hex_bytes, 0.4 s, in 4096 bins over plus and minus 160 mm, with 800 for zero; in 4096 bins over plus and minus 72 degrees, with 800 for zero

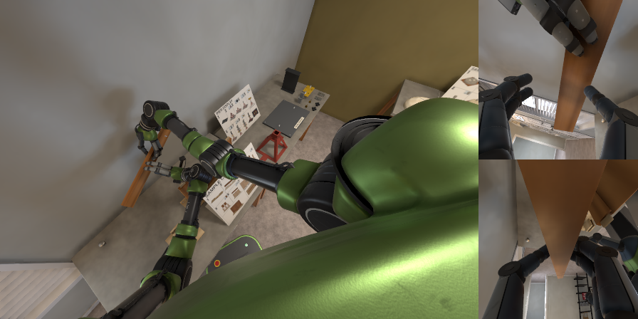R -415 659 418, -8 89 -46, 98 -2 -21, 12, tips 0 -14 144, 12 15 146, -12 15 146. L -382 649 340, -98 -12 14, -9 98 20, 78, tips 0 48 145, 12 -46 146, -12 -46 147. Base. Camera 1046, 0 86 52, 100 0 0

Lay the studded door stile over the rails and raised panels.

9FFAF98168017B1870FF3800800800800800800800800800769479B048778C0744611800800800800800800800800800800800800
